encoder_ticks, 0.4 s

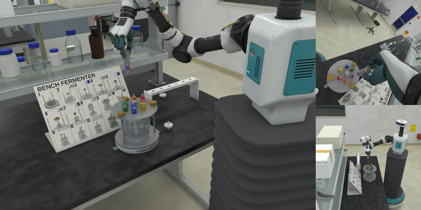R joints 45 54 109 92 -109 -18, 441 -348 403, 0 0 -100, 57 82 0, 10, tips 15 29 124, 15 63 125, 7 45 63, -10 42 56, -22 42 51. Torso joints 448. Base. Camera 464 697 710, -12 -88 -46, -99 15 -4
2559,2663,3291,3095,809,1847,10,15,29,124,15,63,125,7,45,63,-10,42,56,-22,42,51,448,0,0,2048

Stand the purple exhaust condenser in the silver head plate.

2557,2668,3293,3100,813,1847,0,18,55,114,20,37,114,7,45,63,-10,43,56,-22,42,51,448,16,0,2051
